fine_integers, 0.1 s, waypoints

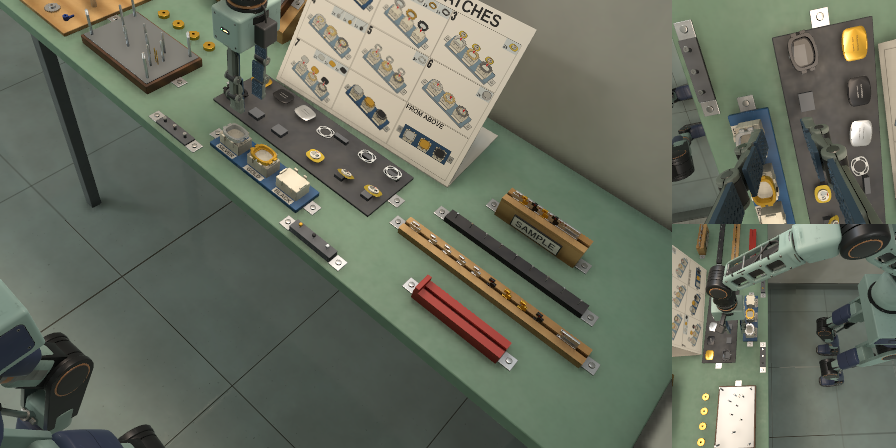R 602 91 911, 2 1 -100, 100 7 2, 41. Base. Camera 38 -537 1616, 51 36 -78, 67 -73 11
60156,9133,91143,21370,22953,286,4110,0,0,0

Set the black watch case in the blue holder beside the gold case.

63213,14670,90143,20951,23353,224,4056,-41,22,-7
